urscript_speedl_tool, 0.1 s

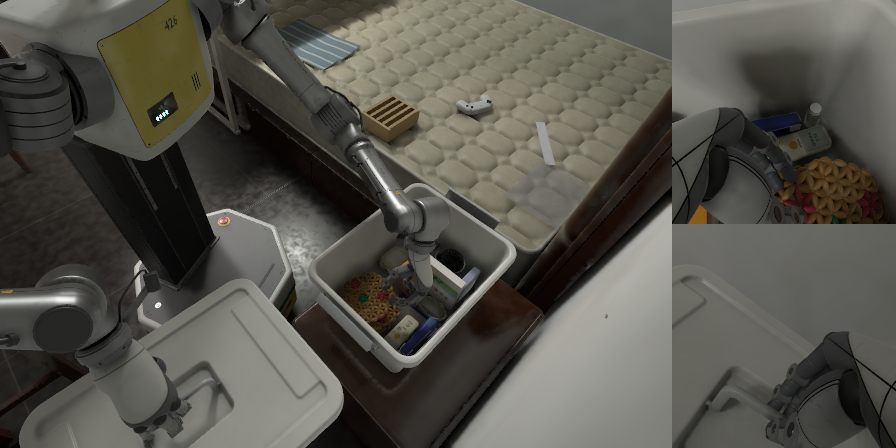R -238 644 146, 0 100 0, 63 0 -78, 3, tips 17 40 134, 26 58 136, 6 59 135, -11 47 60. L 148 886 463, -60 80 -2, -61 -44 66, 23, tips 15 -30 135, 26 -69 135, 7 -71 136, -11 -43 72. Base. Camera 993, 1 79 61, 100 -1 0

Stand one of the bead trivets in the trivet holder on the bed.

speedl(in_tool([0.000, 0.000, 0.000, 0.00, 0.00, 0.00]), a=5) # right
rq_move(255) # right
set_thumb([0.000, 0.000, 0.000]) # right
set_index([0.000, 0.000, 0.000]) # right
set_middle([0.000, 0.000, 0.000]) # right
set_ring([0.000, 0.000, 0.000]) # right
speedl(in_tool([0.020, 0.033, -0.012, 0.07, 0.60, 0.00]), a=5) # left
rq_move(204) # left
set_thumb([0.000, 0.000, 0.000]) # left
set_index([0.000, 0.000, 0.000]) # left
set_middle([0.000, 0.000, 0.000]) # left
set_ring([0.000, 0.000, 0.000]) # left
set_base([0.000, 0.000, 0.00])
